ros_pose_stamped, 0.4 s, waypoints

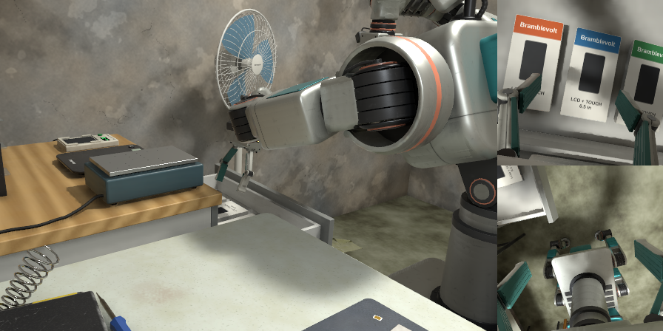R 412 -42 404, 0 0 -100, 0 -100 0, 144. L 733 197 122, -1 40 -91, 100 0 -1, 110. Camera -396 960 611, 77 -57 -30, -58 -81 3
right_pose: {position: {x: 0.4118, y: -0.0417, z: 0.4040}, orientation: {x: -1.000, y: 0.000, z: 0.000, w: 0.001}}
right_gripper: {position: 0.1439}
left_pose: {position: {x: 0.7329, y: 0.1973, z: 0.1221}, orientation: {x: -0.693, y: -0.691, z: -0.143, w: 0.149}}
left_gripper: {position: 0.1099}

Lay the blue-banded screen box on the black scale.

right_pose: {position: {x: 0.4111, y: -0.0417, z: 0.4045}, orientation: {x: -1.000, y: 0.000, z: 0.000, w: 0.002}}
left_pose: {position: {x: 0.7580, y: 0.2199, z: 0.0761}, orientation: {x: -0.694, y: -0.688, z: -0.149, w: 0.148}}
